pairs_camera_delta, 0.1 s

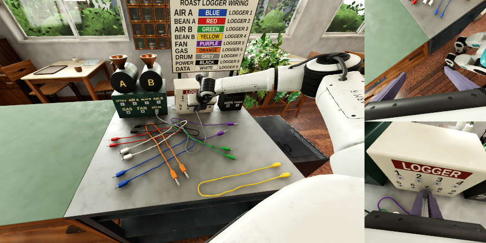R 80 -73 731, -7 20 98, 99 -9 9, 16. L -468 248 143, 10 58 81, 93 23 -28, 128. Base. Head -29 40. Camera 1303, 0 -77 -64

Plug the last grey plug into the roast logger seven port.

R: position x=-2 y=-8 z=+10 rotation rx=+1.7 ry=-0.4 rz=+0.2 grip=-16 | L: position x=+0 y=-1 z=+2 rotation rx=-0.2 ry=+0.0 rz=+0.0 | base forward=+0 left=+0 turn_left=+0.0
